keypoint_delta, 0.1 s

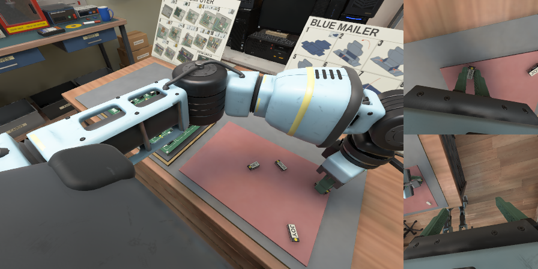R 441 130 -42, 0 100 0, 77 0 -63, 110. L 293 382 195, -1 100 0, -89 -1 -45, 17. Base. Head 39 46. Camera 413, 0 73 69, 100 0 0

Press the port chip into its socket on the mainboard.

R500500500 L500500500507500503494500496 E500500
